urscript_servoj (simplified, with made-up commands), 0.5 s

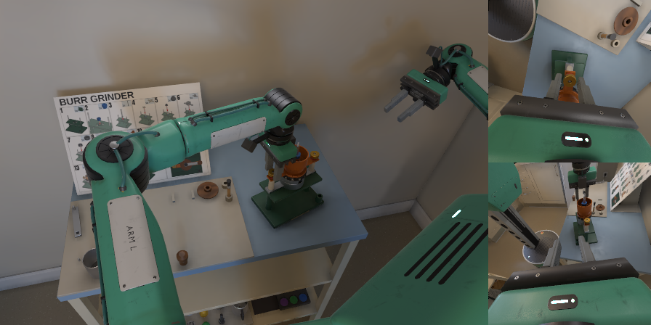R joints 92 47 -84 52 -31 107 -92, 665 -347 303, -31 82 -47, 93 36 1, 36. L joints 100 14 -98 83 100 -86 -5, 618 -12 181, 1 0 -100, 96 28 1, 32. Torso joints 587. Base. Camera 26 197 841, 69 -15 -71, -18 -98 3
right: servoj([1.6130, 0.8231, -1.4661, 0.9158, -0.5433, 1.8641, -1.6064])
right: rq_move(172)
left: servoj([1.7482, 0.2419, -1.7050, 1.4556, 1.7421, -1.4966, -0.0860])
left: rq_move(180)
set_torso([0.587])
set_base([0.000, 0.000, 0.0000])

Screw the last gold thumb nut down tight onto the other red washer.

left: servoj([1.7964, 0.2321, -1.7737, 1.4460, 1.8075, -1.4510, 1.0473])
